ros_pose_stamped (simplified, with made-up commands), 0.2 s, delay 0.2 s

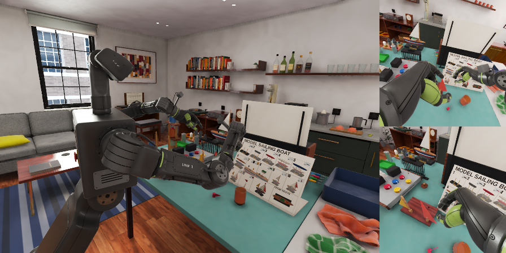R 644 -12 1022, -13 43 -89, 96 27 -1, 13, tips 16 34 124, 23 62 125, 6 62 125, -10 40 65, -21 39 59. L 501 67 1158, 37 -65 -66, -87 -50 0, 30, tips 15 -16 124, 15 -77 125, 7 -44 74, -10 -40 66, -21 -39 60. Base. Camera -73 -717 1404, 54 81 -24, 84 -54 3
right_pose: {position: {x: 0.6439, y: -0.0116, z: 1.0218}, orientation: {x: -0.587, y: -0.776, z: -0.136, w: 0.187}}
right_gripper: {position: 0.0130}
right_thumb: {thumb_x: 0.0156, thumb_y: 0.0336, thumb_z: 0.1237}
right_index: {index_x: 0.0233, index_y: 0.0616, index_z: 0.1253}
right_middle: {middle_x: 0.0063, middle_y: 0.0616, middle_z: 0.1251}
right_ring: {ring_x: -0.0097, ring_y: 0.0402, ring_z: 0.0649}
right_little: {little_x: -0.0214, little_y: 0.0390, little_z: 0.0588}
left_pose: {position: {x: 0.5015, y: 0.0668, z: 1.1583}, orientation: {x: 0.790, y: -0.455, z: 0.355, w: 0.205}}
left_gripper: {position: 0.0296}
left_thumb: {thumb_x: 0.0150, thumb_y: -0.0161, thumb_z: 0.1241}
left_index: {index_x: 0.0153, index_y: -0.0774, index_z: 0.1254}
left_middle: {middle_x: 0.0066, middle_y: -0.0440, middle_z: 0.0738}
left_ring: {ring_x: -0.0097, ring_y: -0.0400, ring_z: 0.0660}
left_little: {little_x: -0.0215, little_y: -0.0392, little_z: 0.0597}
base: {forward: 0.0000, left: 0.0000, turn_left: 0.000}

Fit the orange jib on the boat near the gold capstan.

right_pose: {position: {x: 0.6482, y: 0.0227, z: 0.9460}, orientation: {x: -0.622, y: -0.753, z: -0.136, w: 0.165}}
right_gripper: {position: 0.0171}
right_thumb: {thumb_x: 0.0154, thumb_y: 0.0306, thumb_z: 0.1244}
right_index: {index_x: 0.0235, index_y: 0.0632, index_z: 0.1258}
right_middle: {middle_x: 0.0063, middle_y: 0.0632, middle_z: 0.1256}
right_ring: {ring_x: -0.0098, ring_y: 0.0404, ring_z: 0.0658}
right_little: {little_x: -0.0212, little_y: 0.0391, little_z: 0.0597}
left_pose: {position: {x: 0.5015, y: 0.0670, z: 1.1582}, orientation: {x: 0.790, y: -0.456, z: 0.355, w: 0.205}}
left_gripper: {position: 0.0297}
left_thumb: {thumb_x: 0.0151, thumb_y: -0.0160, thumb_z: 0.1241}
left_middle: {middle_x: 0.0066, middle_y: -0.0440, middle_z: 0.0739}
left_ring: {ring_x: -0.0098, ring_y: -0.0400, ring_z: 0.0661}
left_little: {little_x: -0.0214, little_y: -0.0389, little_z: 0.0591}
base: {forward: 0.0001, left: -0.0001, turn_left: 0.000}
